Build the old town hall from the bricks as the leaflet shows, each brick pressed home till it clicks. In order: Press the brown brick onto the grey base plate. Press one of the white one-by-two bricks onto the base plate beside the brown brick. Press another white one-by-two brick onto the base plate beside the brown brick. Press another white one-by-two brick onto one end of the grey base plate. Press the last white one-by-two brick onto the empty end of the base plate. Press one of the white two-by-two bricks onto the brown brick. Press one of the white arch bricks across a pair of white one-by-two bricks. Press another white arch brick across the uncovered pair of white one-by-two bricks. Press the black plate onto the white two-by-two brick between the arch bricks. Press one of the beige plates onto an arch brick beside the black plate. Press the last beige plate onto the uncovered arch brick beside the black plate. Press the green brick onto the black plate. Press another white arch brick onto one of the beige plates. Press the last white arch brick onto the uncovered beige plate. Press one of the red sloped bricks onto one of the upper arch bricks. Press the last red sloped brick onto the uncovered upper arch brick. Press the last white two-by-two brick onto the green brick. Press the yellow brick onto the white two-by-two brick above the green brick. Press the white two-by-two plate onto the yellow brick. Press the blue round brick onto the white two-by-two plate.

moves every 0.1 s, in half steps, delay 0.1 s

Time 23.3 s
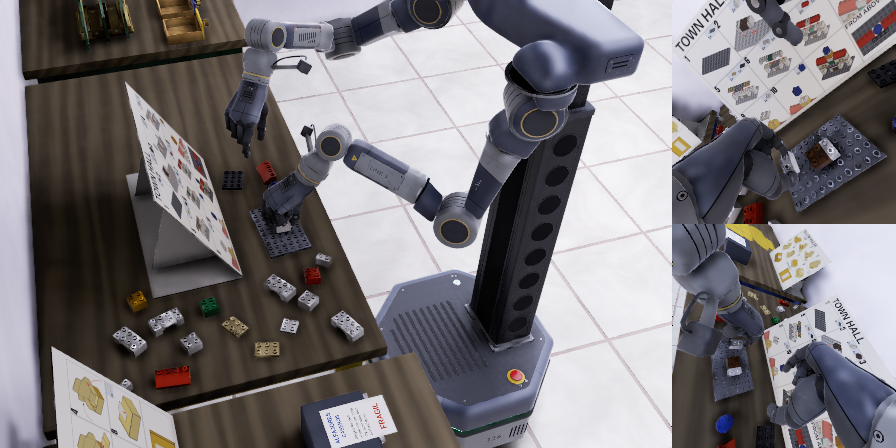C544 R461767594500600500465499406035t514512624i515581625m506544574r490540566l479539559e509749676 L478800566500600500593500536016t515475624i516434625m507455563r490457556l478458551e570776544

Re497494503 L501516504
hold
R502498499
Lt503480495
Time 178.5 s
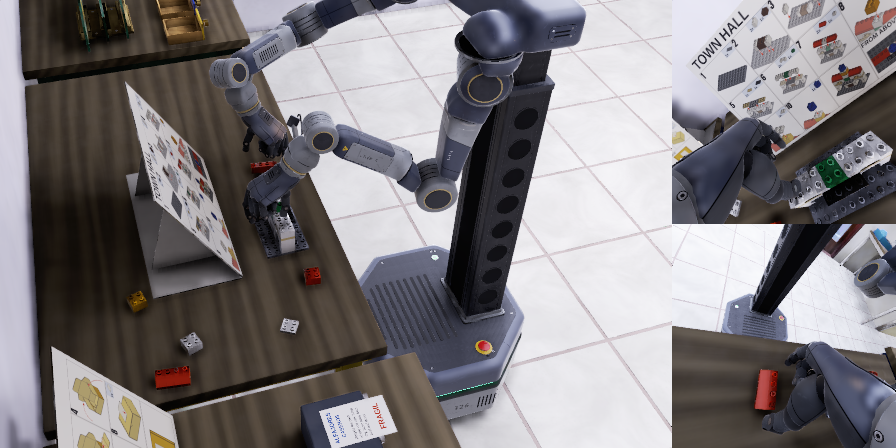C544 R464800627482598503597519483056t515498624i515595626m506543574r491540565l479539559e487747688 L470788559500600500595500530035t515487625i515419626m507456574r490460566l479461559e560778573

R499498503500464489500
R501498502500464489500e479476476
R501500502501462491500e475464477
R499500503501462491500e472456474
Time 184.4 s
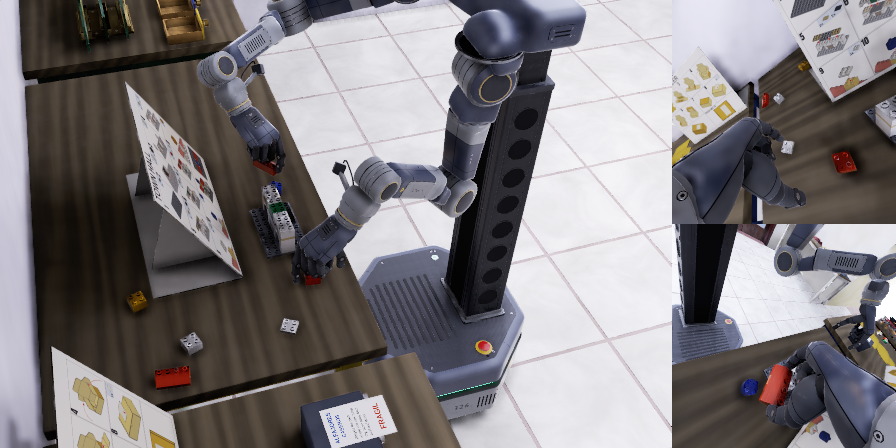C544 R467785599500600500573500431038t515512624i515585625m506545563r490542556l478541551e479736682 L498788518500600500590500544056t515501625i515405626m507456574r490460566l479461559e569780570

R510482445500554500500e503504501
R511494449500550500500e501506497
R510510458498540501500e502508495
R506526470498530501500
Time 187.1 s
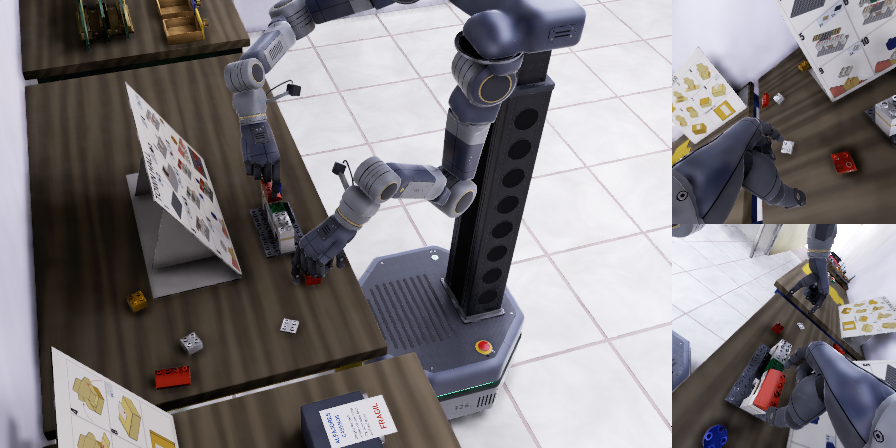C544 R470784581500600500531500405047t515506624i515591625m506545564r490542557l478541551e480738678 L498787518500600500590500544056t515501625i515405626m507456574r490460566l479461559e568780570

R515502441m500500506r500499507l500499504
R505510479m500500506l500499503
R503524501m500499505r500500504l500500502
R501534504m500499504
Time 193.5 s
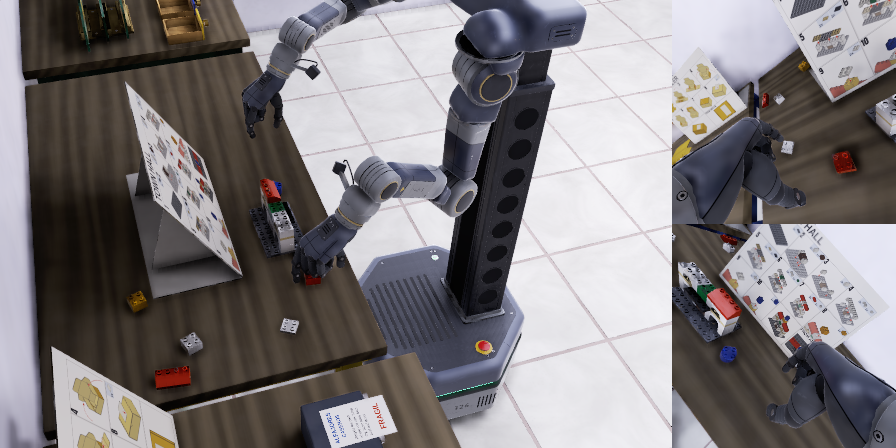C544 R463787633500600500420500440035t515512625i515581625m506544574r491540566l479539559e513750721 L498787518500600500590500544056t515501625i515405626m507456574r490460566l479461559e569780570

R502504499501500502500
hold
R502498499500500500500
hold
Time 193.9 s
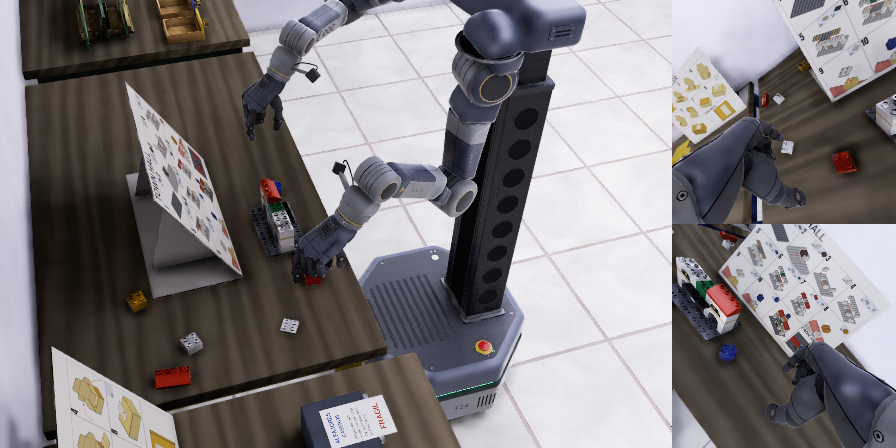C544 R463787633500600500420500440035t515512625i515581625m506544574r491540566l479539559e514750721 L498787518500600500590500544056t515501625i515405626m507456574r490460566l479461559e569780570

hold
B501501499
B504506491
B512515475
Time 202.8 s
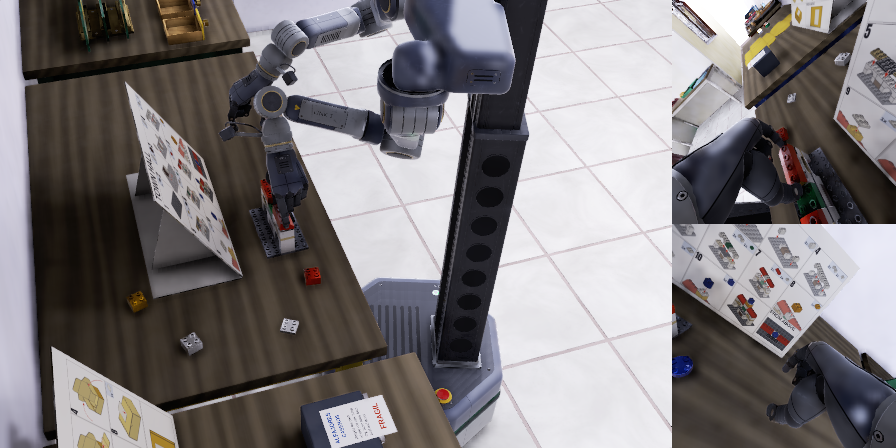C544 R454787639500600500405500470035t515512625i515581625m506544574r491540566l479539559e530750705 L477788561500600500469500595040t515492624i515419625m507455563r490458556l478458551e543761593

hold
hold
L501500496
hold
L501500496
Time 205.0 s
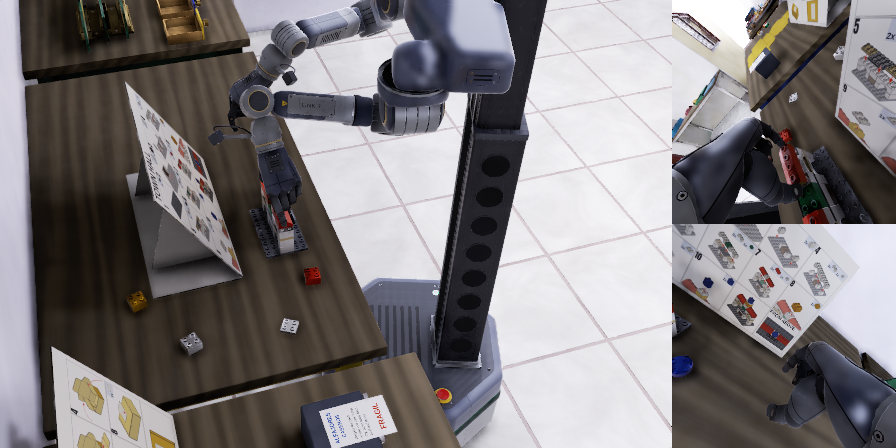C544 R454788639500600500405500470035t515512625i515581625m506544574r491540566l479539559e530750705 L476787560512599503469501595040t515492624i515419625m507455563r490457556l478458551e537751602

L502506499e502486510
L501506497e500486511
L502508499e501488508
Le499494504
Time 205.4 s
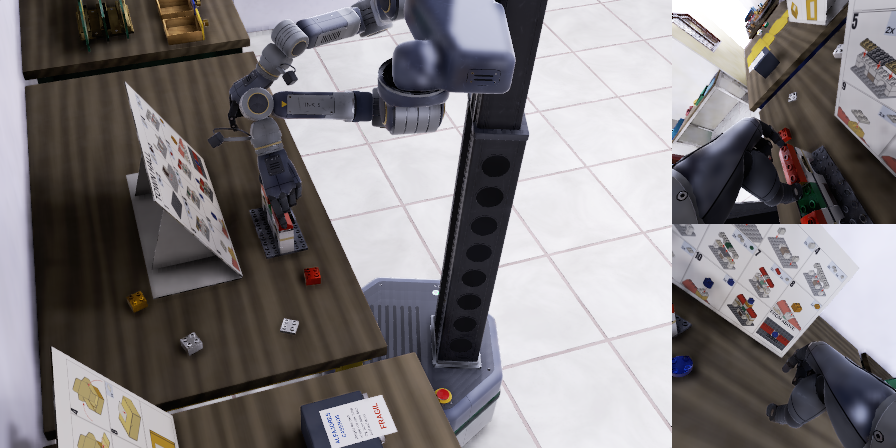C544 R454788639500600500405500470035t515512625i515581625m506544574r491540566l479539559e530750705 L476789560512599502469502595040t515492624i515419625m507455563r490457556l478458551e538748604

L502502499
hold
hold
L501504497t500492500i501508500e499494503
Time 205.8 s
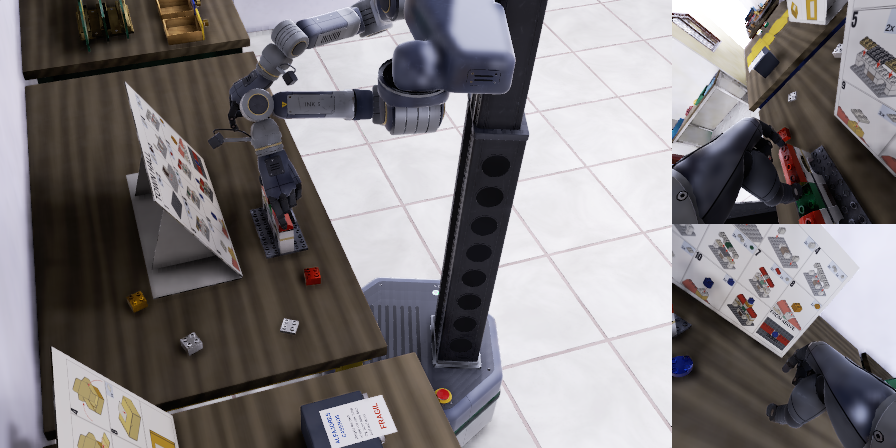C544 R454787639500600500405500470035t515512625i515581625m506544574r491540566l479539559e530750705 L476789561512599502469502595040t515492624i515419625m507455563r490457556l478458551e538748604

L501506497t501500500i500501500e498488507
L502502499t500502500i500498500e500484511
L502494499t500503500i500497500e498482513
L501482497t500503500i500496500e496470518
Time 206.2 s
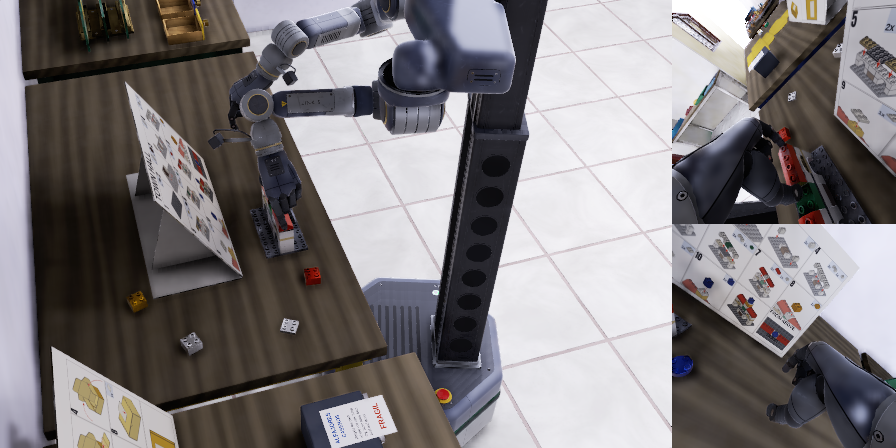C544 R454788639500600500405500470035t515512625i515581625m506544574r491540566l479539559e530750705 L476788561512599502470502595044t515494624i515416625m507455563r490457556l478458551e538744607

L505470490501500502500t500507500i500491500m500501503r500501502l500501501e499464520
L517476458498500513500t500504500m500501506r500500504l501503503e521490505
L527490428495500523500i500495500r500501505l500501504e540522488
L521502446496500518500m500500506r500501503l500501503e531524487
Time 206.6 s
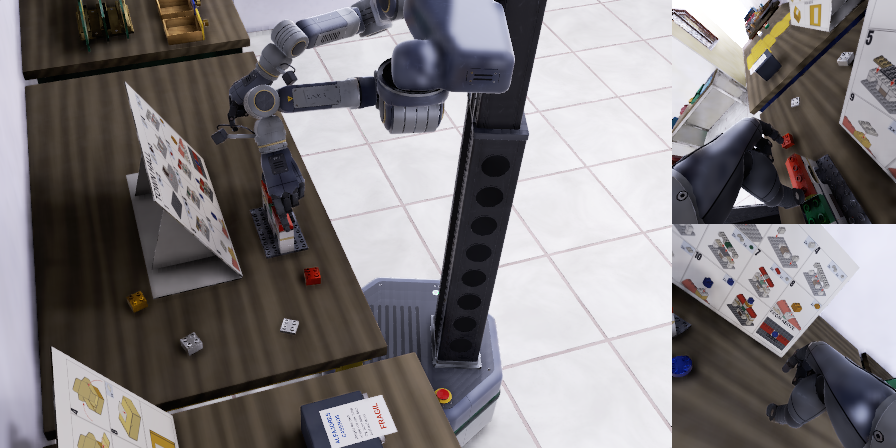C544 R454788639500600500405500470035t515512625i515581625m506544574r491540566l479539559e530750705 L479784553503600501469500595052t515499624i515408626m507456568r490458560l478460553e542742608

L508510480m500500505r500503504l500499504
L501526497m500501505r500502504l501501504
L500540500r500501504l501501504
L503542501
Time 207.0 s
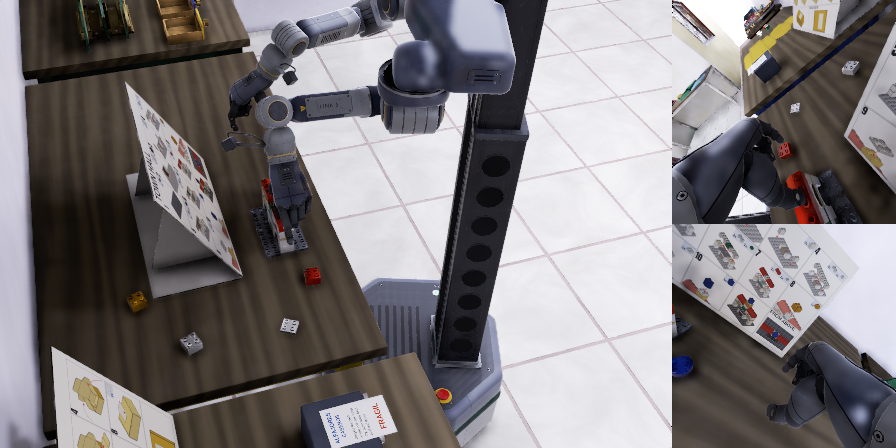C544 R454787639500600500405500470035t515512625i515581625m506544574r491540566l479539559e530750705 L479787550498600501469499595054t513501624i515408626m507457574r490460564l478461558e544744606

L501546502r500500502
L499546503t502496501
L498540505t502494501
L496504508
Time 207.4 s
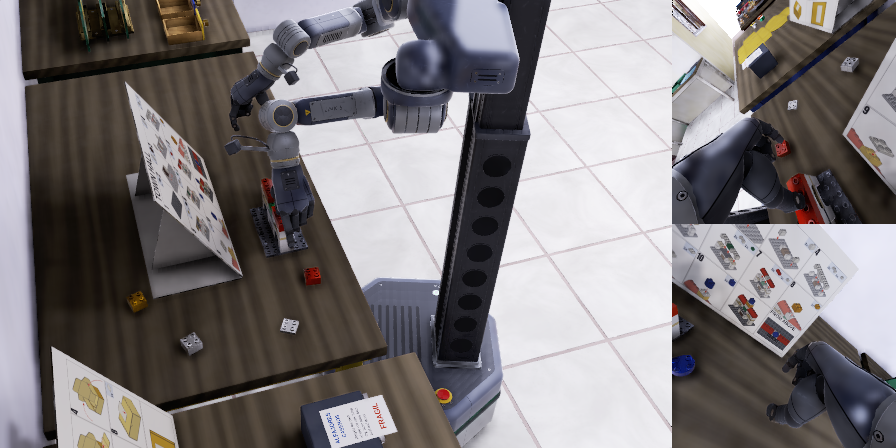C544 R454787639500600500405500470035t515512625i515581625m506544574r491540566l479539559e530750705 L480788549496600506469493595058t514505623i515408626m507457574r490460566l479461559e543744606

L498468507t503490502
L500464500t502492501
L504480499t500499500
Lt499502500
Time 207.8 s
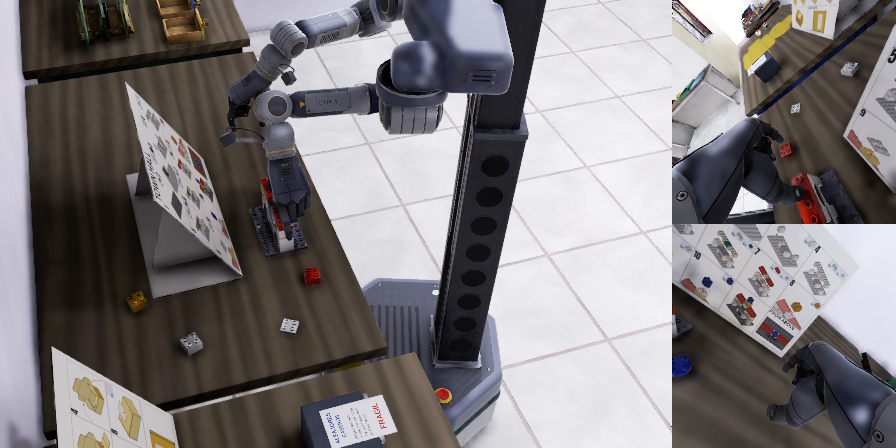C544 R453788639500600500405500470035t515512625i515581625m506544574r491540566l479539559e530750706 L479783550500600501470499595048t516495625i515408626m507457574r490460566l479461559e543744607

hold
L501498497t499498500i500503500
L501488497t500491500i500511500
L501478496500502500500i500511500e496488508
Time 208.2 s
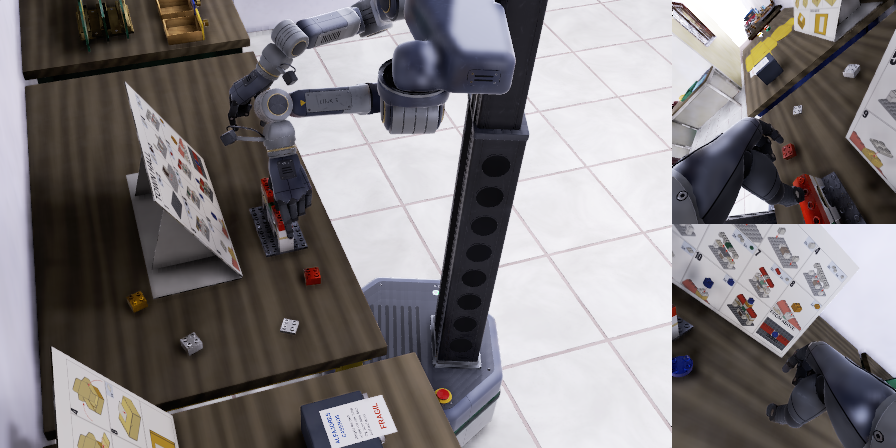C544 R454787639500600500405500470035t515512625i515581625m506544574r491540566l479539559e530750705 L479782550500600500470500595046t515495625i515411626m507457574r490460566l479461559e543743607

L493474488500514500500t500501500i500501500e496490506
L486476478500528500500t500495500i501505500m500500499r500499499l500500499
L480486467500542500500t500499500i500502500m499500500r500499500l500500501
L475496460501550502500t500499500
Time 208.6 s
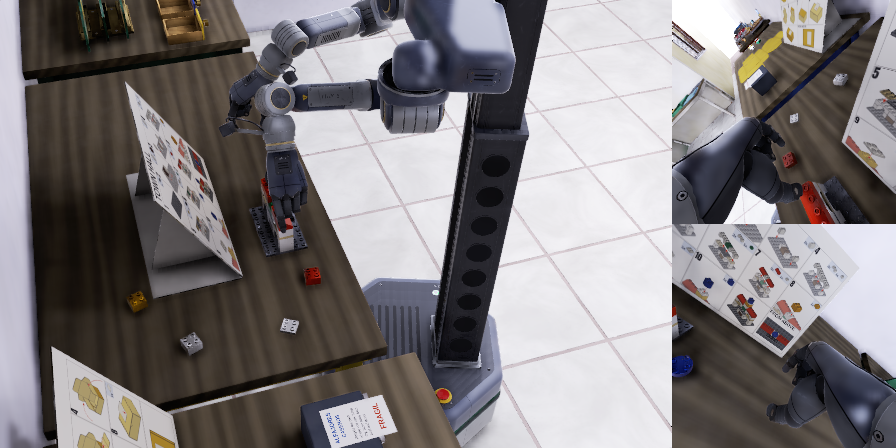C544 R454787639500600500405500470035t515512625i515581625m506544574r491540566l479539559e530750705 L476777546501600500489500599036t515489625i515419626m506457574r490460566l478461559e542744607

L472504459501554502500t500498500m500500501
L472508457500554500500t500496499i500506499m501500500r500500499l501500499
L474512456500554500500t500500499i501500500r500501500l501500500
L472512457501556502500t500498500i500503500
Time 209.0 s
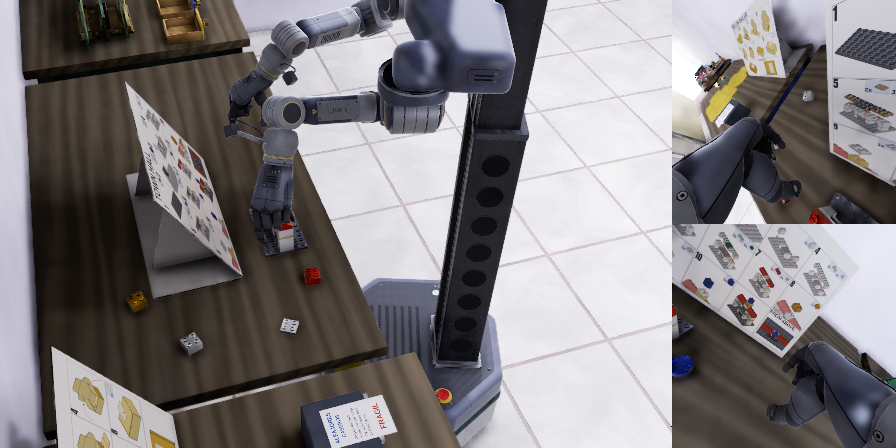C544 R454787639500600500405500470035t515512625i515581625m506544574r491540565l479539559e530750705 L470779537501600501530499596032t515486624i515423625m507457574r490460566l479461559e541750603

L472512457499556503500t500501500i500497500m499500500
L472512457498554501500e468532471
L474514456500554500500
L474514458500556500500
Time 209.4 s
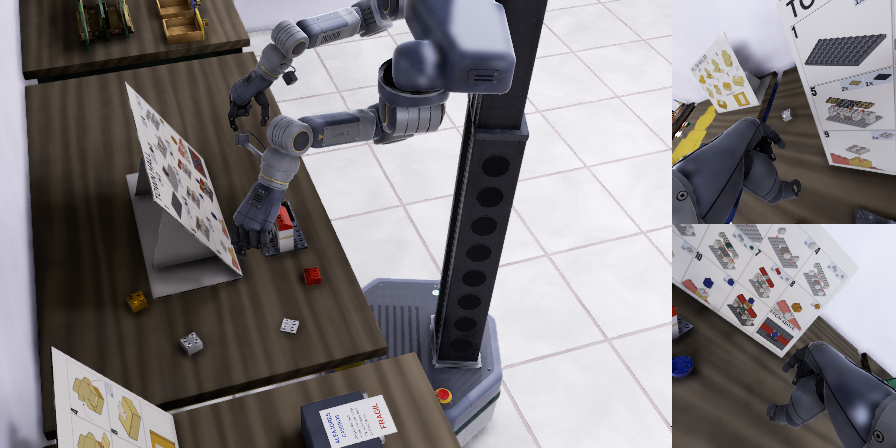C544 R454787639500600500405500470035t515512625i515581625m506544574r491540566l479539559e530750705 L463782528501600500566499575034t515487624i515420625m506457574r490460566l479461560e534757596

L472512459501556502500
L470512458501556502500
L470514458501556502500
L472516459500556500500
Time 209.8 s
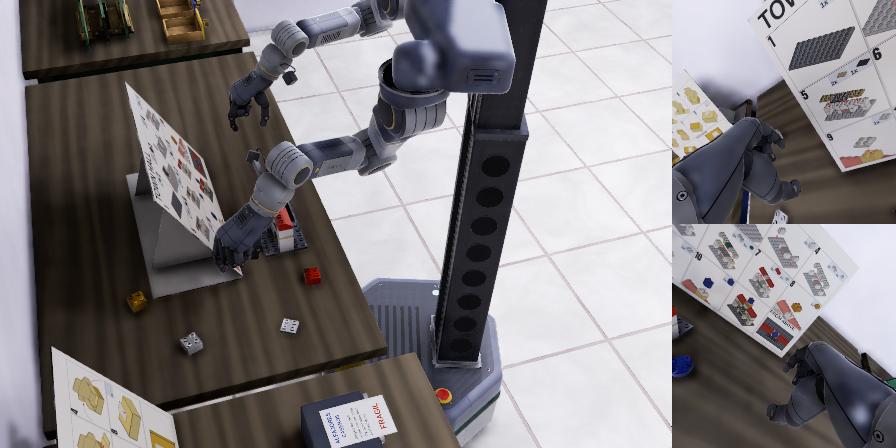C544 R454787639500600500405500470035t515512625i515581625m506544574r491540565l479539559e530750705 L456784518500600500591500542034t515487624i515420625m506457574r490460566l479461560e523767581

L473514461500556500500
L473514461503554501500e433506437
L472514459503554501500e426494442
L472512457501556502500e427488439
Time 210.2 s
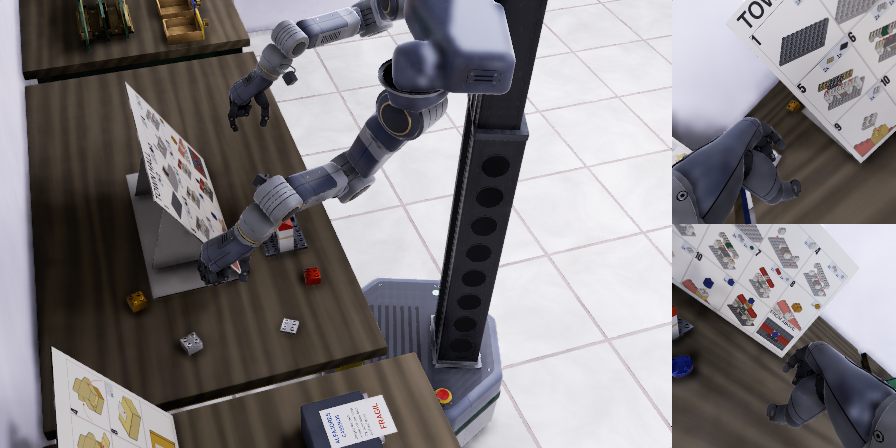C544 R454787639500600500405500470035t515512625i515581625m506544574r491540566l479539559e530750705 L450788510501600501600499501034t515487624i515420625m506457574r490460566l479461560e509769566

L472512457499556503500e432482435
L472514457499554503500
L472514457500554500500
L474514456500554500500
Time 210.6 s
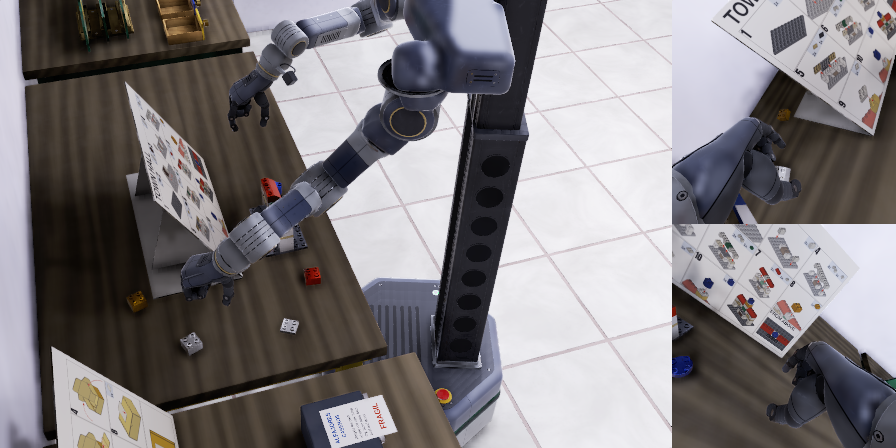C544 R454787639500600500405500470035t515512625i515581625m506544574r491540566l479539559e530750705 L443791501501600500592500460034t515487624i515420625m506457574r490460566l479461560e495765551

L474518456499554503500
L474520458499552503500
L477522466500546500500
L482526473500536500500
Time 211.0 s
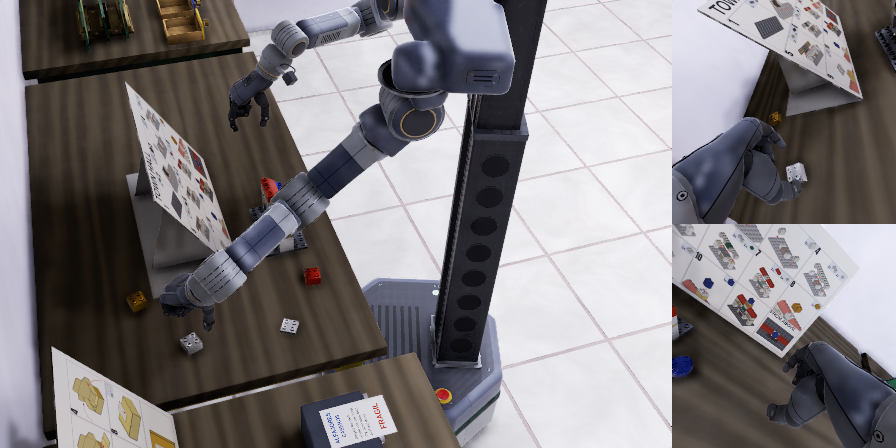C544 R454787639500600500405500470035t515512625i515581625m506544574r491540565l479539559e530750705 L437795492500600500570500428034t515487624i515420625m506457574r490460566l479461560e488758535

L490526484500522500500
L498524494499510503500
L502514499
L503504501500500500500
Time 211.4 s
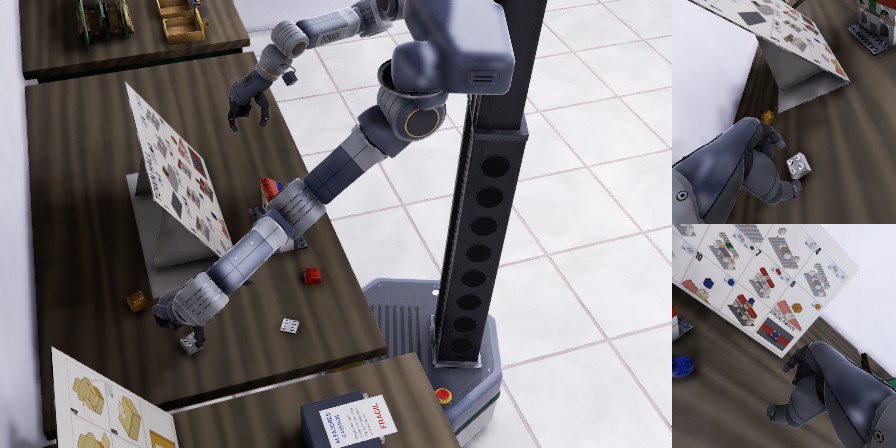C544 R454787639500600500405500470035t515512625i515581625m506544574r491540566l479539559e530750705 L436800489500600500561500421034t515487624i515420625m506457574r490460566l479461560e488757530

hold
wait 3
L501498502
hold
L503498501
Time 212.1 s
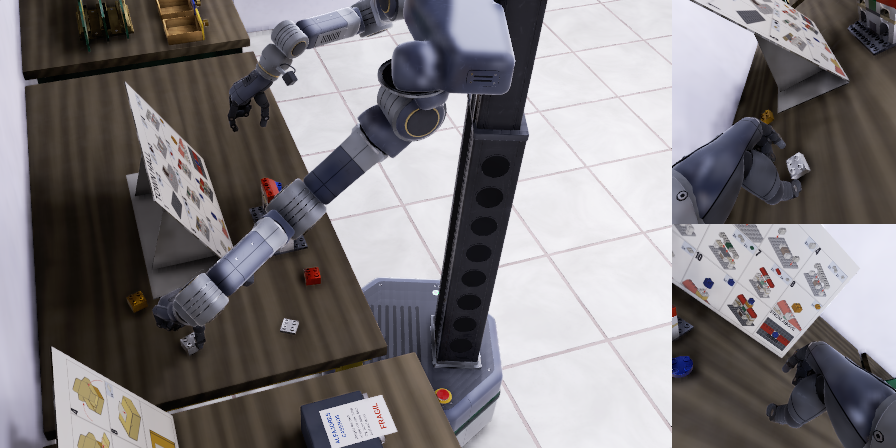C544 R454787639500600500405500470035t515512625i515581625m506544574r491540566l479539559e530750705 L436800490500600500561500421034t515487624i515420625m506457574r490460566l479461560e488757530

L503498501
hold
hold
L500510500t500495500i500505500
L500520500
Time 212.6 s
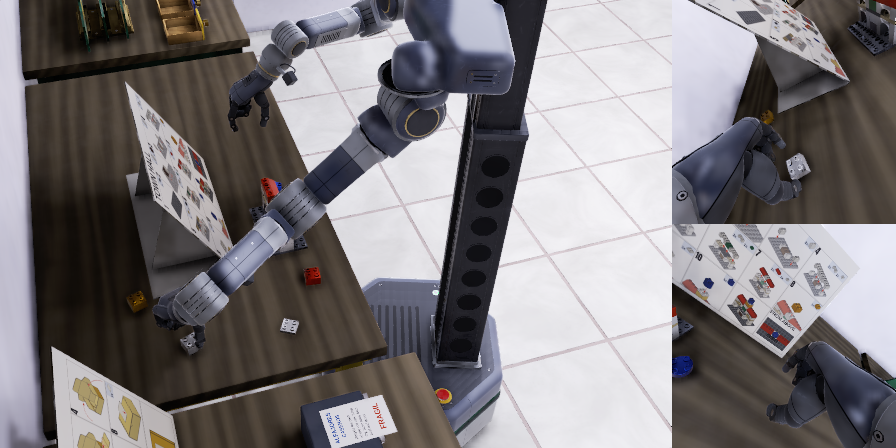C544 R454787639500600500405500470035t515512625i515581625m506544574r491540566l479539559e530750705 L436801490500600500561500421033t515487624i515420625m506457574r490460566l479461560e488757530

L502528499t500495500i500505500e501502502
L502530499t500496500i500504500
L501520502t500496500i500504500
L503510501t500496500i500504500
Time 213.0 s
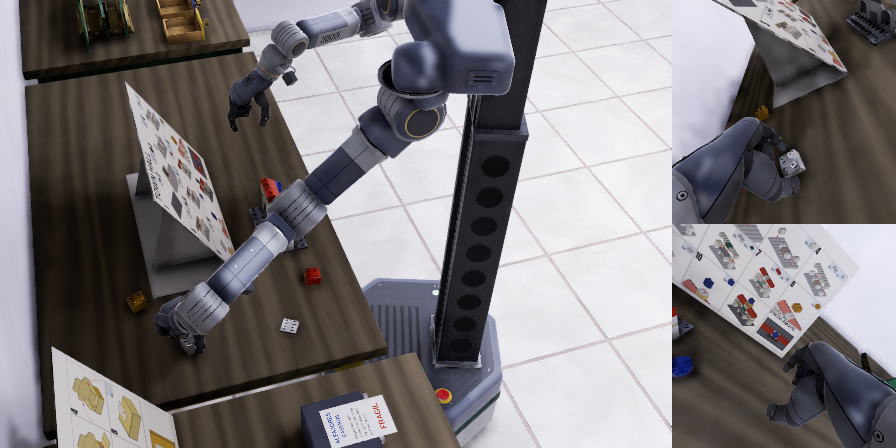C544 R454787639500600500405500470035t515512625i515581625m506544574r491540566l479539559e530750705 L436807490500600500561500421025t515481624i515426625m506457574r490460566l479461560e488758530

Lt500496500i500504500
L502500499t500496500i500504500
Lt500496500i500504500
Lt500496500i500504500
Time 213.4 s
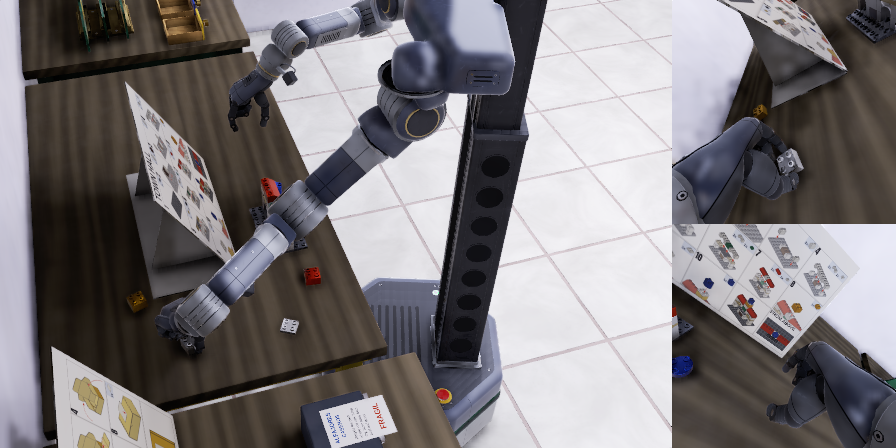C544 R454787639500600500405500470035t515512625i515581625m506544574r491540566l479539559e530750706 L436808490500600500561500421018t515476625i515430625m506457574r490460566l479461560e488758530

Lt500496500i500504500
Lt500499500i500501500
Lt500493498i500507498m500500499r500499499l500500499
Lt501486496i502514496m501500497r500500497l500500497
Lt501481495i502518495
L503486501m500500497r500500497
L503470501t501482495i502518495m500500497r500500497l501499497
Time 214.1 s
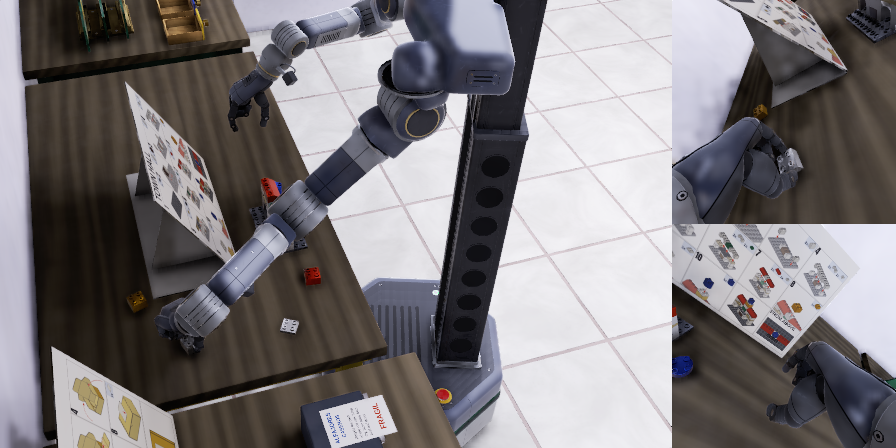C544 R454787639500600500405500470035t515512625i515581625m506544574r491540565l479539559e530750705 L436808490500600500561500421014t515474624i515432625m507457571r490460564l479461557e488758530

L505446507500498500500m500500497r500500497
L512426515500494500500m500500497r500500497
L529418532500488500500m500500497r500500497l500500498
L543424548500482500500
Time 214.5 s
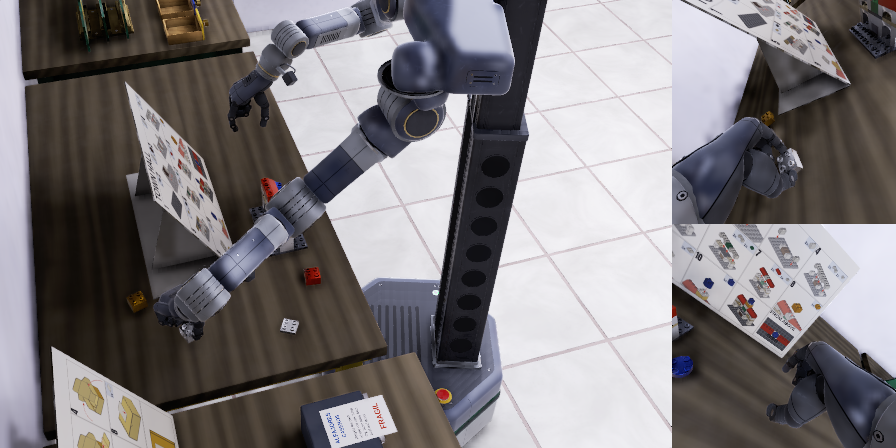C544 R454787639500600500405500470035t515512625i515581625m506544574r491540566l479539559e530750705 L437795492500600500564500423014t515473624i515432625m507457567r490460560l479460555e488758535

L545448548500480500500m500500497r500499497l500500498
L540472541502480499500e558548513
L536484540501484497500e580560492
L537488544502484499500m500499498r499499499l500499499e573548501
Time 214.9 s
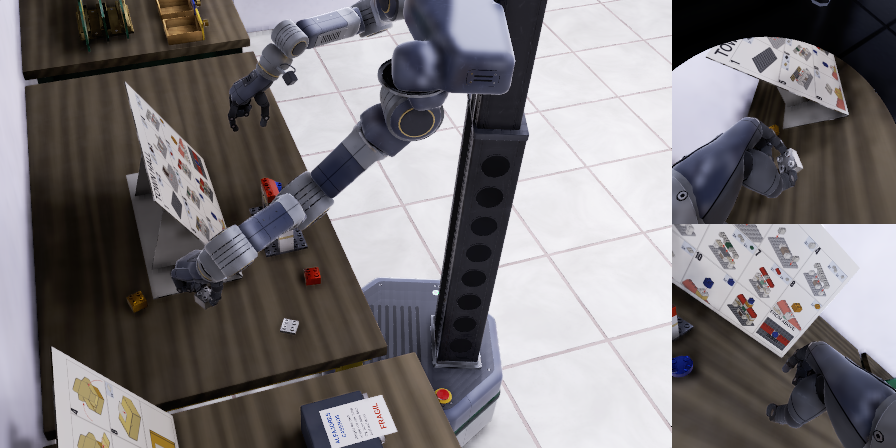C544 R454787639500600500405500470035t515512625i515581625m506544574r491540565l479539559e530750705 L446784502500600499575500433014t515473624i515432625m507457564r490459557l479460552e499768540

L549490559502478499500e572542529
L564492577502470499500
L568492588502466499500m500499500r500498499l500499499
L566492589502464499500
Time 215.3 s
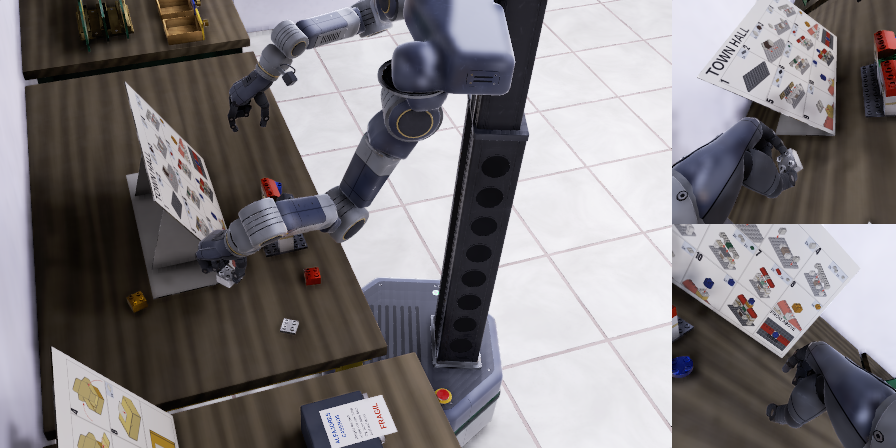C544 R454788639500600500405500470035t515512625i515581625m506544574r491540566l479539559e530750705 L457782517500600500586500449014t515473624i515432625m507456563r490459557l478459552e519777548

L559492587500462500500
L551492588500460500500
L541492589502460499500
L532492588504462501500
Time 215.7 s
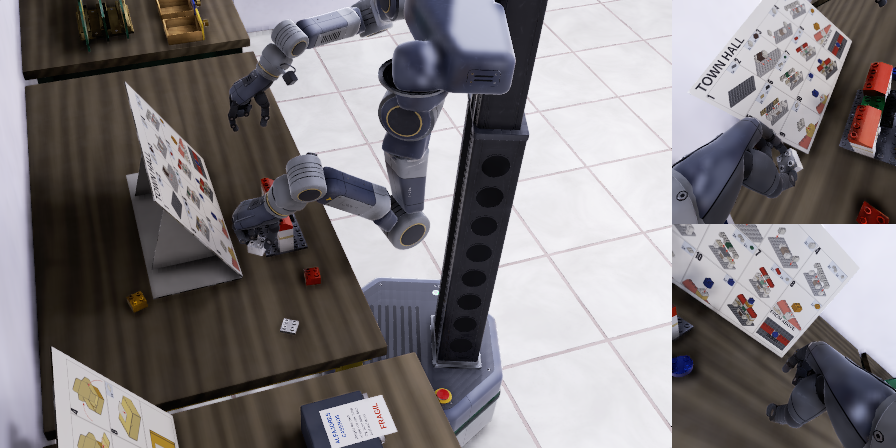C544 R454787639500600500405500470035t515512625i515581625m506544574r491540566l479539559e530750705 L469781536500600499597499475015t515473624i515432625m506455563r490457556l478458551e551779541

L521494588503462501500
L514494586502460499500
L510494586502460499500
L506494583503460501500
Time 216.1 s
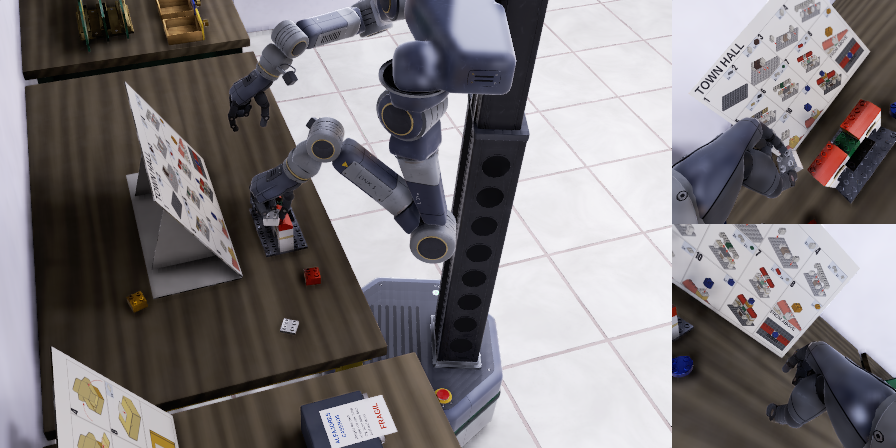C544 R454787639500600500405500470035t515512625i515581625m506544574r491540566l479539559e530750705 L473779556500600500600500503015t515473624i515432625m506455563r490457556l478458551e552779534

L506500576502464499500
L505508566500470500500
L502516542500480500500
L502522518502490499500
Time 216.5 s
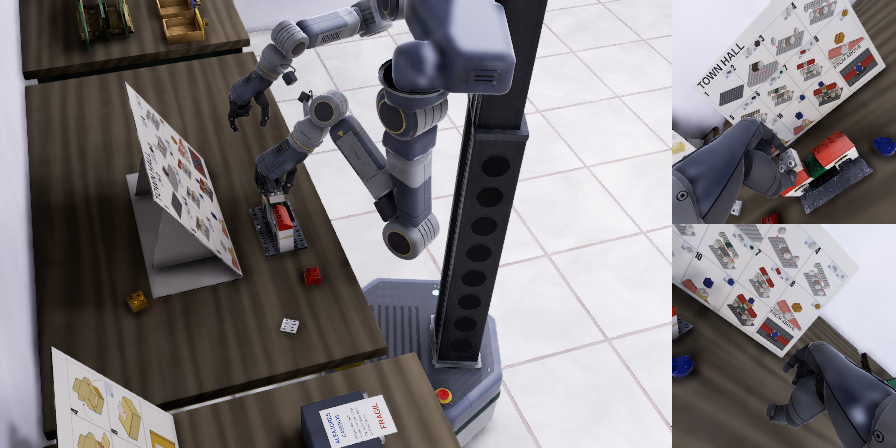C544 R454787639500600500405500470035t515512625i515581625m506544574r491540565l479539559e530750705 L474780572500600500596500527015t515473624i515432625m506455563r490457556l478458551e544780539

L503516503
L503506497500500500500
L501500497
hold
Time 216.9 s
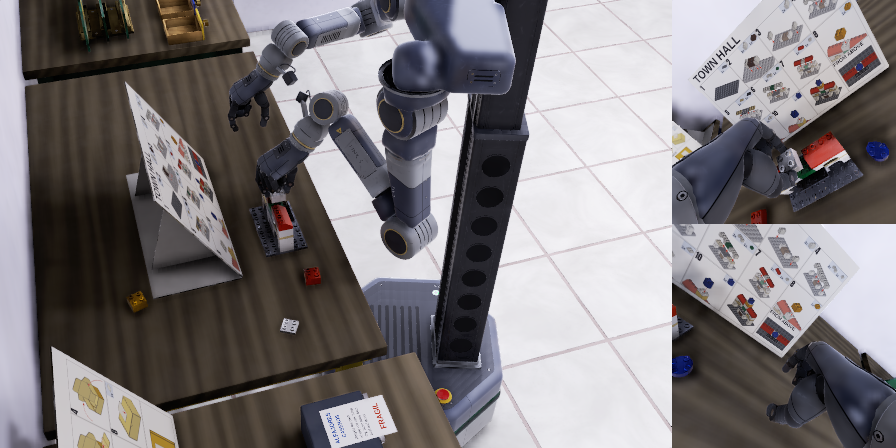C544 R454787639500600500405500470035t515512625i515581625m506544574r491540565l479539559e530750705 L474783573500600501595500530015t515473624i515432625m506455563r490457556l478458551e544780538

hold
L501500502
L498502505501498502500
L498506505
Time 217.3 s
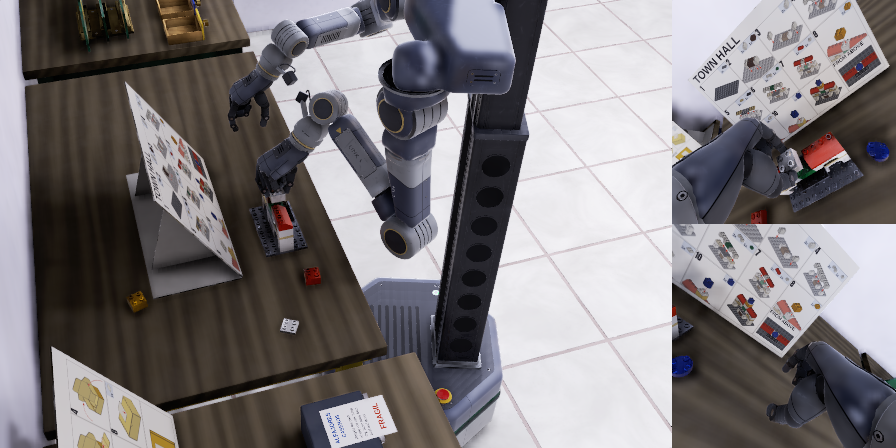C544 R454787639500600500405500470035t515512625i515581625m506544574r491540566l479539559e530750705 L474783574500600501595500530015t515473624i515432625m506455563r490457556l478458551e544780539

L501508502500500500500
L502506499
L501506497
L501506497
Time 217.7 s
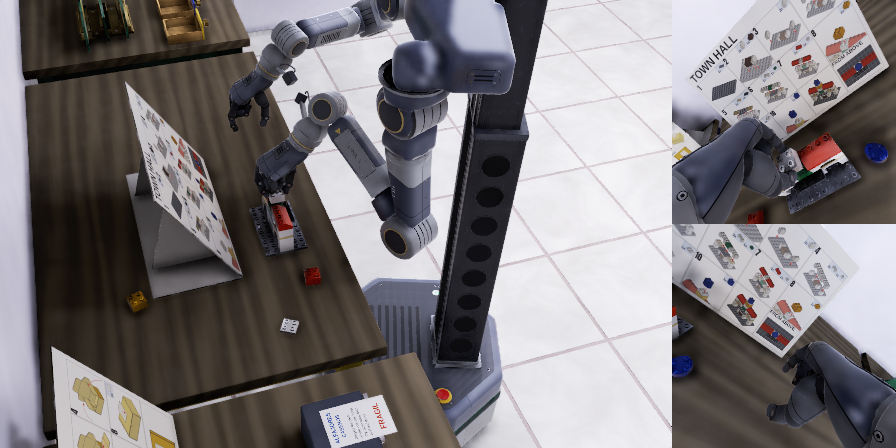C544 R454787639500600500405500470035t515512625i515581625m506544574r491540566l479539559e530750705 L474785574500600501595500531015t515473624i515432625m506455563r490457556l478458551e545780538

L502508499
hold
hold
hold
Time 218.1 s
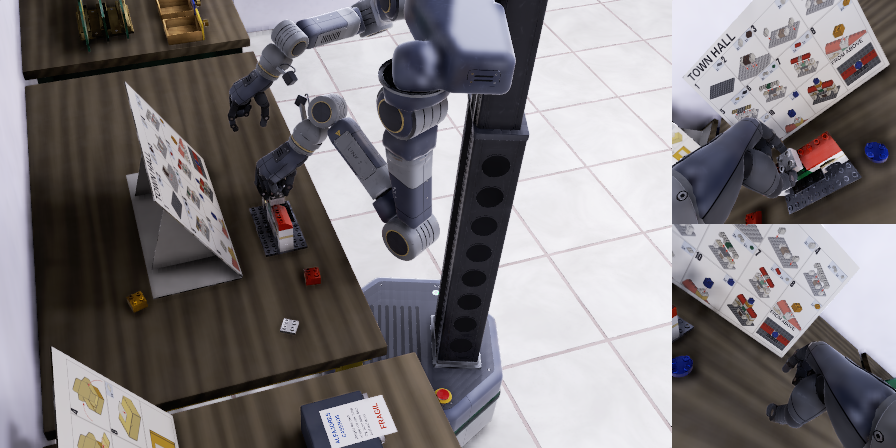C544 R454787639500600500405500470035t515512625i515581625m506544574r491540566l479539559e530750705 L474786574500600501595500531015t515473624i515432625m506455563r490457556l478458551e545780537

hold
hold
L503502497
hold
hold
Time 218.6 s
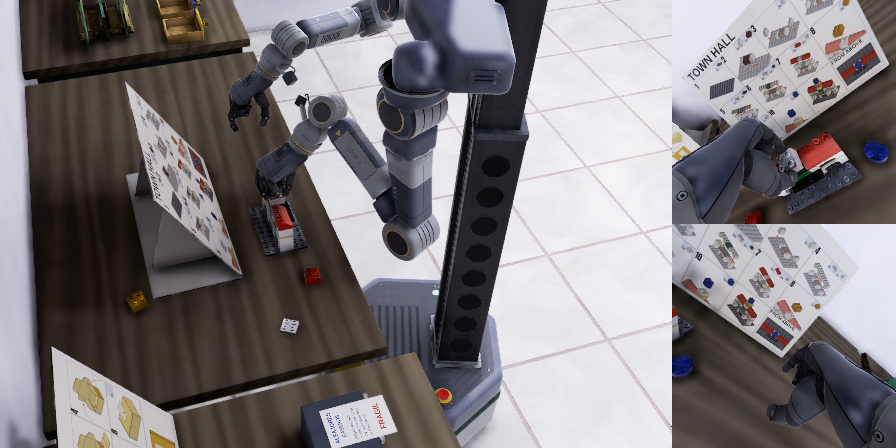C544 R454787639500600500405500470035t515512625i515581625m506544574r491540566l479539559e530750705 L474786574500600501595500531015t515473624i515432625m506455563r490457556l478458551e545780537

hold
L502502499493500498500
L501502502488502496500
L501500504486502497500
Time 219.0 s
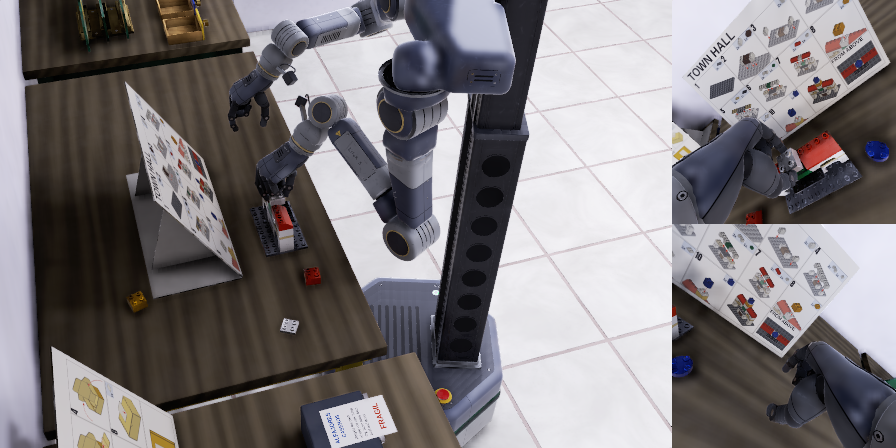C544 R454787639500600500405500470035t515512625i515581625m506544574r491540566l479539559e530750705 L474786574501600497595500531015t515473624i515432625m506455563r490457556l478458551e544780539

L501502504486502497500
L501506502
L502510499497500499500
L503510497
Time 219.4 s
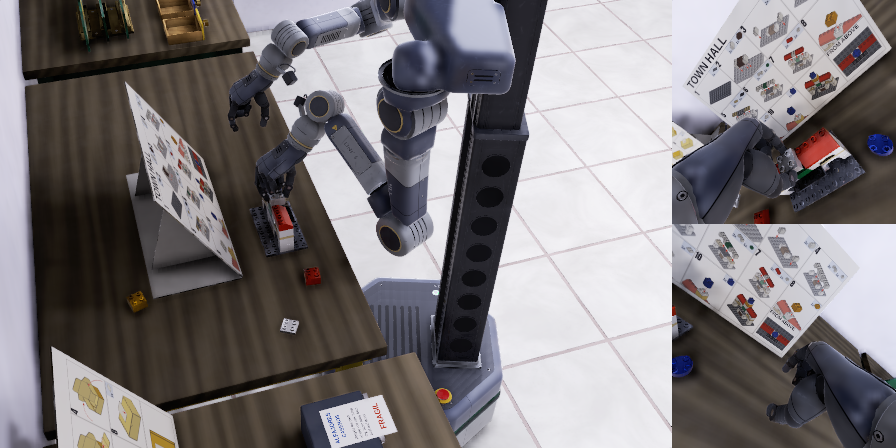C544 R454787639500600500405500470035t515512625i515581625m506544574r491540566l479539559e530750705 L474787575503599490596500529015t515473624i515432625m506455563r490457556l478458551e542780540

L502508499
L502508499
L502508499
hold
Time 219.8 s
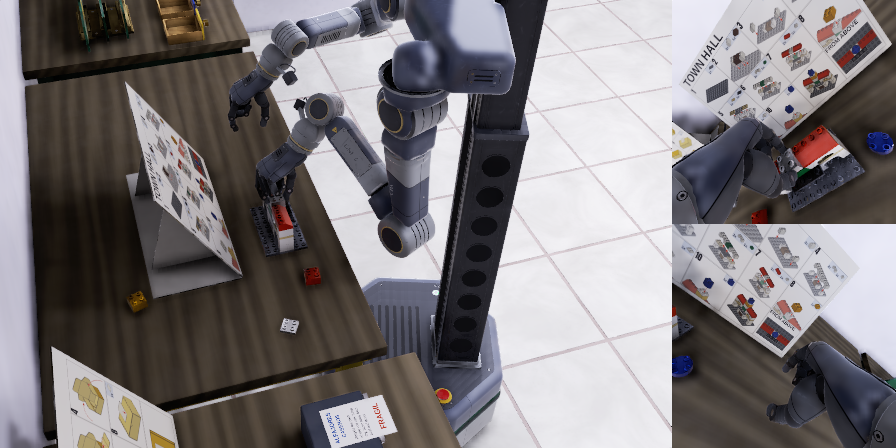C544 R454787639500600500405500470035t515512625i515581625m506544574r491540566l479539559e530750705 L474789575503599489596500529015t515473624i515432625m506455563r490457556l478458551e543780539

hold
L501506497t501481495i503520494
L501510497t501479494i503522493
L501514497i504522493
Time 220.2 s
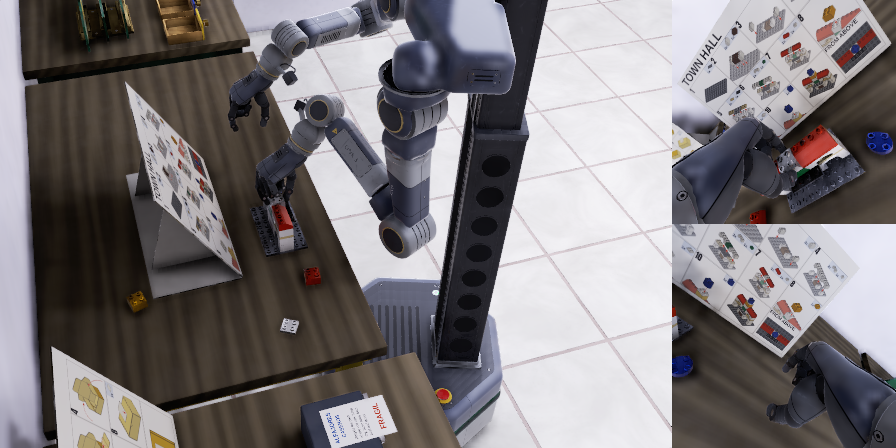C544 R454787639500600500405500470035t515512625i515581625m506544574r491540566l479539559e530750705 L474790575503599490596500529015t515473624i515433625m507455563r490457556l478458551e544780539

L501518497t502479493
L501520497
L501520497
Lt503478493i503521493
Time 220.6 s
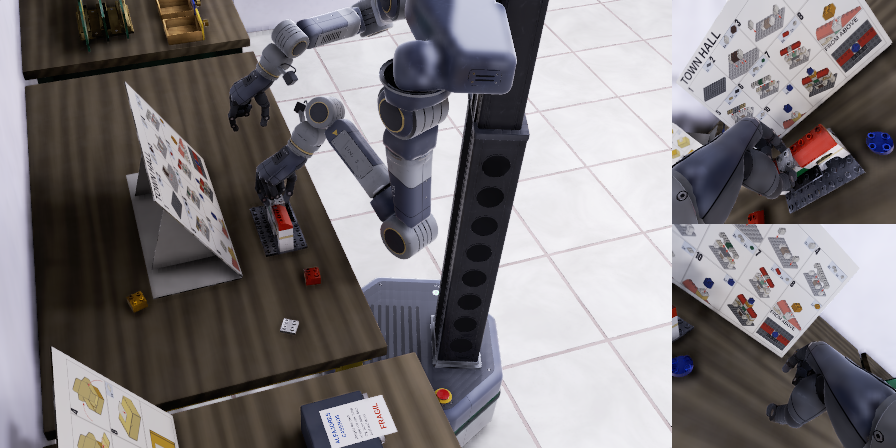C544 R454787639500600500405500470035t515512625i515581625m506544574r491540566l479539559e530750705 L474791575502599490595501530015t515473624i516433625m507455563r490457556l478458551e544780538

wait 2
L504514499t501489498i501511498
L504510499t500499500i500500501
L502506499t500502500i500499500
L502500499t500503500i501498500
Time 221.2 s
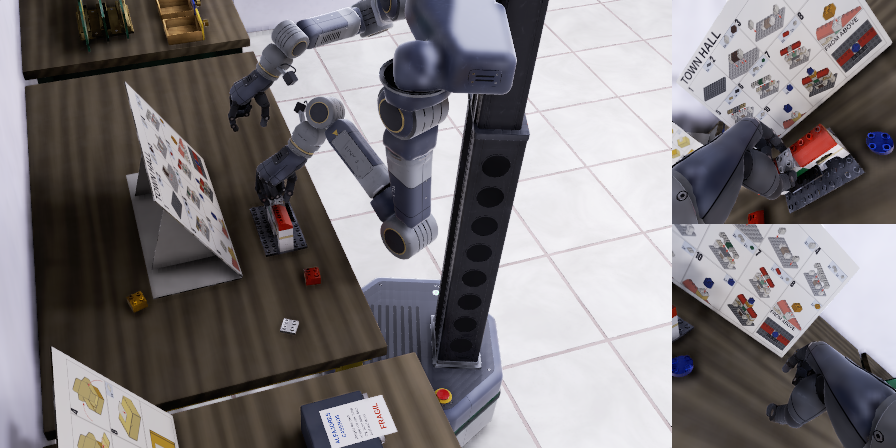C544 R454788639500600500405500470035t515512625i515581625m506544574r491540565l479539559e530750705 L474791575503599490596500530016t515474624i515431626m507455563r490457556l478458551e544780538

L503494497t500504500i500497500
L503492497t500508500i500492500m500501503r500501502l500501501
L504484499t500510500i499490500m500501507r500500504l501503503
L502472499m500502508r500501503l500501504
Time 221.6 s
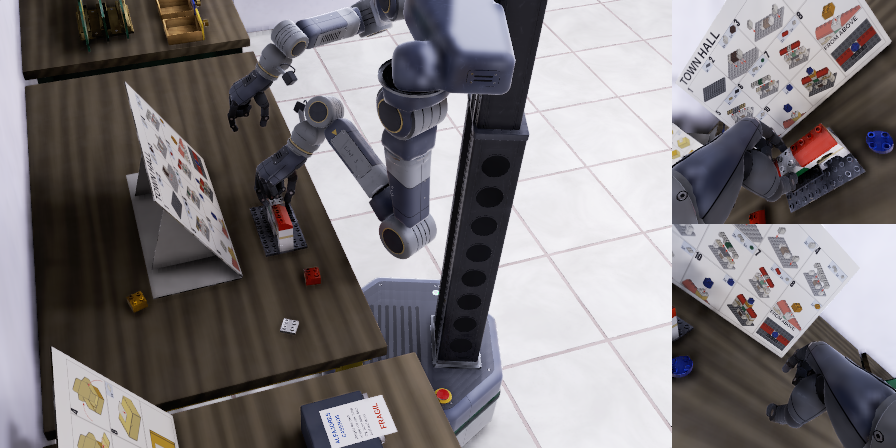C544 R454787639500600500405500470035t515512625i515581625m506544574r491540566l479539559e530750705 L474790574503599489596500529025t514480624i516426625m507456564r490458557l478459551e543780539

L499452496500502500500t501505501m500501507r500502506l500501503
L497432492500504500500i500498500m500500505r500502505l500499504
L492422484501510502500r500500504l501501505
L487420475501514502500r500500502
